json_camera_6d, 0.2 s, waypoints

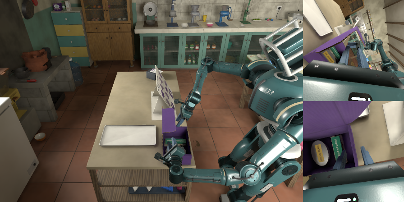R 174 139 1344, -41 75 52, 3 -56 83, 44. L 104 213 1070, -1 -50 86, 59 -70 -40, 24. Base. Camera 980, -1 -83 -55
{"right": {"position": [0.174, 0.139, 1.344], "rotation": [-0.912, -0.352, -0.210, 0.027, -0.564, 0.825], "gripper": 0.044}, "left": {"position": [0.104, 0.213, 1.070], "rotation": [-0.809, -0.505, -0.300, 0.587, -0.702, -0.403], "gripper": 0.024}, "base": [0.000, 0.000, 0.000]}

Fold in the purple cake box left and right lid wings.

{"right": {"position": [0.172, 0.097, 1.340], "rotation": [-0.916, -0.332, -0.226, 0.001, -0.565, 0.825], "gripper": 0.044}, "left": {"position": [0.105, 0.222, 1.024], "rotation": [-0.820, -0.523, -0.235, 0.573, -0.756, -0.317], "gripper": 0.052}, "base": [0.000, 0.000, 0.000]}
